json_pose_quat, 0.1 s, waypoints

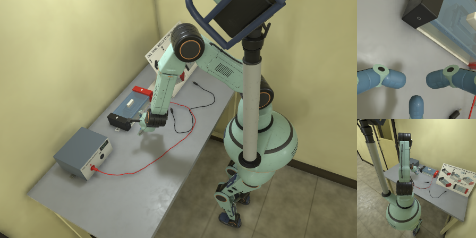R 461 189 77, 59 -29 -76, -8 -95 30, 27, tips 0 -22 132, 18 10 132, -19 11 133. Base. Camera -191 844 1078, 38 -56 -74, -88 -47 -9
{"arm": {"position": [0.461, 0.189, 0.077], "rotation": [0.156, 0.937, 0.007, 0.312], "gripper": 0.027, "thumb": [0.000, -0.022, 0.132], "index": [0.018, 0.010, 0.132], "middle": [-0.019, 0.011, 0.133]}, "base": [0.000, 0.000, 0.000]}

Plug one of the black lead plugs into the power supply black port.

{"arm": {"position": [0.441, 0.086, 0.068], "rotation": [0.175, 0.948, -0.077, 0.253], "gripper": 0.026, "thumb": [0.000, -0.023, 0.132], "index": [0.017, 0.010, 0.131], "middle": [-0.019, 0.011, 0.132]}}
